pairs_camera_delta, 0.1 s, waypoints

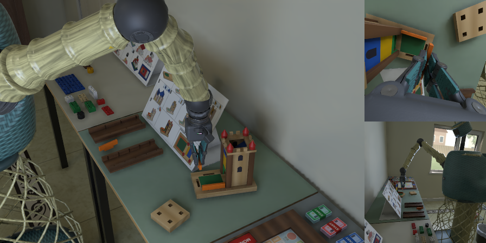R 54 118 1545, 2 82 58, -99 11 -12, 7. Base. Camera 1140, -2 -81 -58

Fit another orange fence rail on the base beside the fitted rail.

position x=+1 y=+51 z=+37 rotation rx=+0.2 ry=+1.2 rz=+0.2 grip=-7 | base forward=+0 left=+0 turn_left=-0.1
